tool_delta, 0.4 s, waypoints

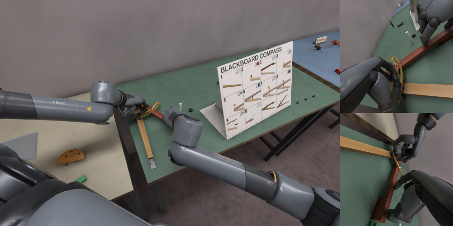R 33 521 401, 34 84 42, -69 -8 71, 35, tips 17 11 123, 27 82 125, 6 44 75, -13 40 67. L -140 536 462, 0 100 1, -59 1 -81, 5, tips 18 -30 108, 25 -59 109, 6 -45 64, -13 -42 57. Base. Head 25 49. Camera 570, 0 75 66, 100 0 0

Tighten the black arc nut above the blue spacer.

R504497512501501500499t507501501i500500499m500500500r500500500 L500499502499501515495t502480490i498520486m500500500r500500500 B500500500
